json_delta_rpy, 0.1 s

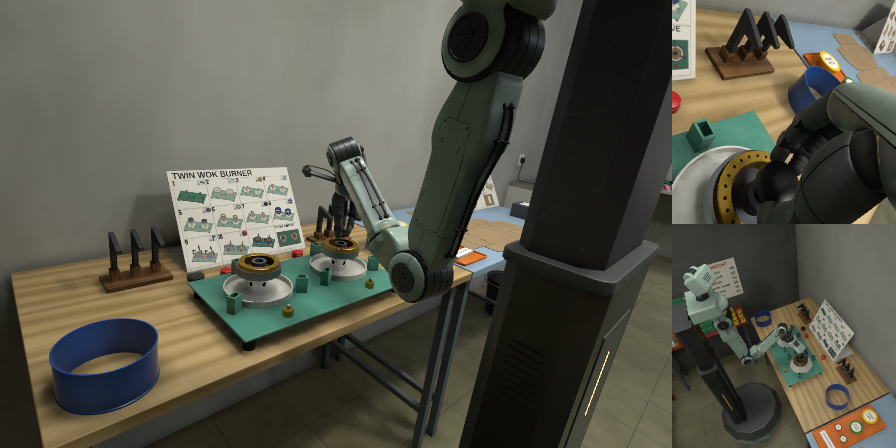R 498 -136 160, 0 0 -100, 50 -86 0, 38, tips 20 27 149, 31 84 150, 8 84 150, -13 52 67. Base. Camera -247 589 503, 70 -65 -30, -66 -75 10

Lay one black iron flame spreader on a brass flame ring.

{"arm": {"position": {"x": -0.1, "y": 0.0, "z": -5.0}, "grip": 0.20}}
